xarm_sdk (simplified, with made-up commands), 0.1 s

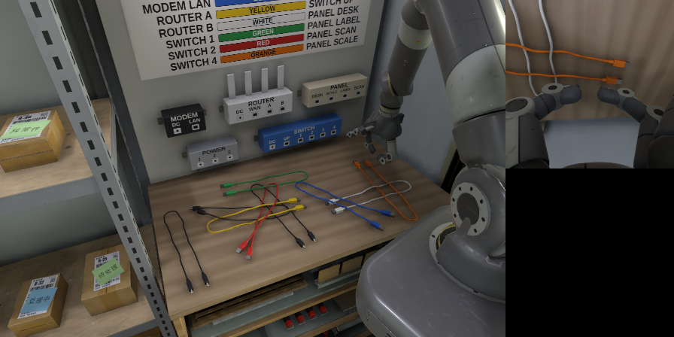R 519 -408 90, 9 -8 -99, 97 -23 11, 21, tips 0 -23 158, 30 124 157, 0 21 160, -30 124 157. Base. Camera 2 438 711, 68 -44 -59, -56 -82 -4
arm.set_servo_cartesian([518.5, -407.9, 90.1, 173.8, 3.1, 76.4])
arm.set_gripper_position(116)
arm.move_thumb(0.0, -23.3, 158.1)
arm.move_index(30.3, 124.3, 157.3)
arm.move_middle(0.0, 20.8, 159.9)
arm.move_ring(-30.3, 124.4, 157.1)
base.move(0.0, 0.0, 0.0)

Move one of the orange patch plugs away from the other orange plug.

arm.set_servo_cartesian([532.9, -419.5, 85.7, 174.0, 4.0, 96.3])
arm.move_thumb(0.0, -23.2, 158.2)
arm.move_index(30.3, 123.7, 157.7)
arm.move_middle(0.0, 21.5, 159.9)
arm.move_ring(-30.3, 124.0, 157.4)
base.move(0.2, 0.0, 0.0)
